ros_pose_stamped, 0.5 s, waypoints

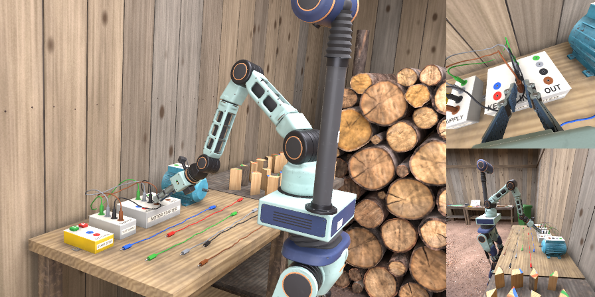R 627 -52 97, 78 -3 -62, -5 -100 -1, 21. Base. Camera -439 1335 646, 49 -85 -19, -86 -51 6
pose: {position: {x: 0.6268, y: -0.0517, z: 0.0967}, orientation: {x: 0.901, y: -0.023, z: 0.433, w: 0.005}}
gripper: {position: 0.0208}
base: {forward: 0.0000, left: 0.0000, turn_left: 0.000}

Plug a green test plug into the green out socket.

pose: {position: {x: 0.6015, y: -0.0495, z: 0.1158}, orientation: {x: 0.901, y: -0.028, z: 0.433, w: 0.006}}
gripper: {position: 0.0309}
base: {forward: -0.0008, left: -0.0002, turn_left: -0.001}
